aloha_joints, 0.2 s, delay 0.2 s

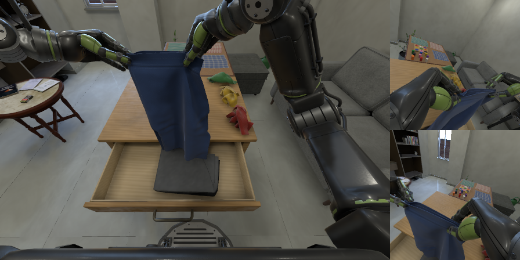R joints 79 14 -37 107 53 -100 69, 488 21 1168, 8 50 -86, 99 9 15, 1, tips 18 34 126, 22 51 126, 7 48 125, -12 46 122, -28 88 110. L joints 126 70 -114 104 142 -35 34, 492 181 1170, -8 -90 -42, -100 8 1, 0, tips 13 -38 125, 22 -51 126, 1 -51 127, -12 -47 122, -28 -49 109. Torso joints 373. Base. Head 0 50. Camera 100 2 1337, 64 0 -77, 0 -100 0
[2.201, 1.220, -1.981, 1.820, 2.483, -0.612, 0.591, 0.00, 0.013, -0.038, 0.125, 0.022, -0.051, 0.126, 0.001, -0.051, 0.127, -0.012, -0.047, 0.122, -0.028, -0.049, 0.109, 1.382, 0.249, -0.653, 1.867, 0.917, -1.739, 1.209, 0.01, 0.018, 0.034, 0.126, 0.022, 0.051, 0.126, 0.007, 0.048, 0.125, -0.012, 0.046, 0.122, -0.028, 0.088, 0.110, 0.373, 0.000, 0.000, 0.000, 0.000, 0.871]

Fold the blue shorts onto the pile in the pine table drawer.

[2.237, 1.177, -1.988, 1.826, 2.438, -0.601, 0.663, 0.00, 0.021, -0.075, 0.105, 0.018, -0.028, 0.115, 0.005, -0.039, 0.120, -0.012, -0.047, 0.122, -0.028, -0.050, 0.109, 1.408, 0.277, -0.653, 1.869, 0.927, -1.771, 1.175, 0.00, 0.020, 0.076, 0.105, 0.019, 0.028, 0.115, 0.005, 0.038, 0.120, -0.012, 0.046, 0.122, -0.027, 0.089, 0.110, 0.373, 0.000, 0.000, 0.000, 0.000, 0.871]
